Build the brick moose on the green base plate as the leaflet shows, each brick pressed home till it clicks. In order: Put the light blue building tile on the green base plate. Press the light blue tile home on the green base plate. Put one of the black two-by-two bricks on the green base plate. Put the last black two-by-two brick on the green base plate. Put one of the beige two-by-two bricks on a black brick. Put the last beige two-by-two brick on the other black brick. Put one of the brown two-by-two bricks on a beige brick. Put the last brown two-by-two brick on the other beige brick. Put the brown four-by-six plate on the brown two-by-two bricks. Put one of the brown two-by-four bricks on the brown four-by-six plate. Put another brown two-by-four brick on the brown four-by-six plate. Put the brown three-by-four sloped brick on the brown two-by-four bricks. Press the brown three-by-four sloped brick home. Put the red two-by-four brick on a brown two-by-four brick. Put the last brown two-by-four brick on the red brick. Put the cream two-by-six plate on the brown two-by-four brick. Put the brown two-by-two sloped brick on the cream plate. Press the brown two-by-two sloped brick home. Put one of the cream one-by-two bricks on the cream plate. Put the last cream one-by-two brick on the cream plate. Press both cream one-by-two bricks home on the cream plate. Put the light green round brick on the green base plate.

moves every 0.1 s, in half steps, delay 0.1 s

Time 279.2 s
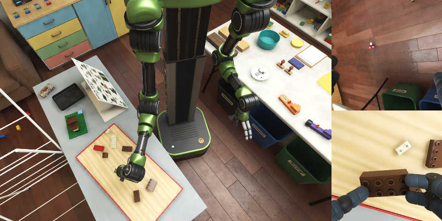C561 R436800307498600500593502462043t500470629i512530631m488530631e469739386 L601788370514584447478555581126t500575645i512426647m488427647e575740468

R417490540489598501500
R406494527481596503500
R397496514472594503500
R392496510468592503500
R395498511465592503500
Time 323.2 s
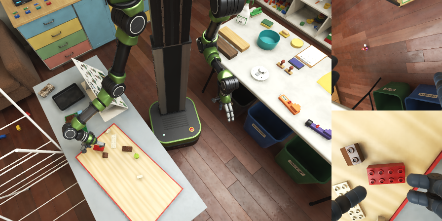C561 R378815357502600500401502515048t500467630i512532631m488532631e420733415 L580788398514584447479555581126t500575645i512426647m488427647e555740496

R502536504
R503544505
R502536504
R502526504
R501516502
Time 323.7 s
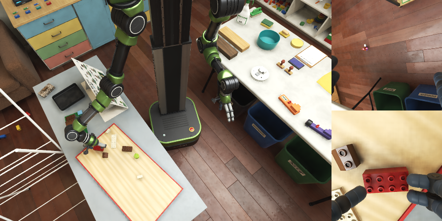C561 R378821357502600500401502515048t500467630i512532631m488532631e418731413 L580788398514584447479555581126t500575645i512426647m488427647e555740496

R501508502
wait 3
Rt500505500i500495500
hold
hold
Rt500504498i500497498m500497499
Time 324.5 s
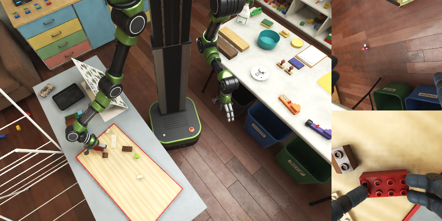C561 R378824357502600500401502515045t500469630i512530631m488532631e417730412 L580788398514584447479555581126t500575645i512426647m488427647e555740496

Rt500513494i500490496m500491497
Rt500521488i500483493m500485494
Rt500523487i500480492m500484494
Rt500523486m500483493
R501492502
R501480502
R498454508t500523487
R490420515500502500500
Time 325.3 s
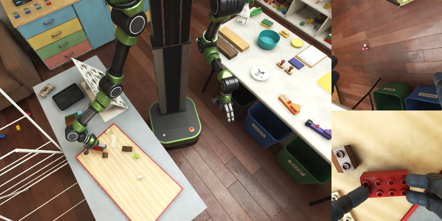C561 R378822357502600500401502515043t500470629i512531631m488531630e417731412 L580788398514584447479555581126t500575645i512426647m488427647e555740496

R469394532498512501500
R443382551499528503500
R418390575499546503500
R399402592499560503500
R391420605500568500500
